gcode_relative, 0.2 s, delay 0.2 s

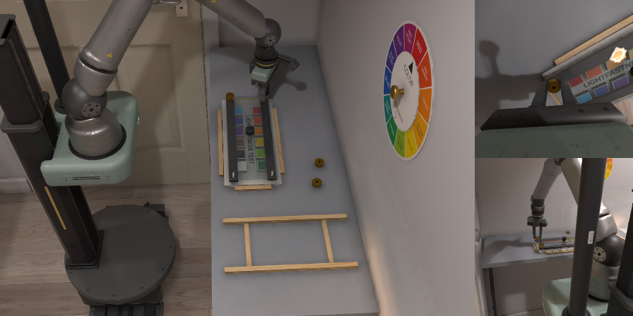R 534 146 51, 0 0 -100, -42 -91 0, 26. Base. Camera 406 -1027 1103, 3 66 -75, 100 -4 0

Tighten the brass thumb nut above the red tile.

G91 G1 X0.0 Y0.0 Z0.0 A0.0 B-0.1 C-24.7 S15.0
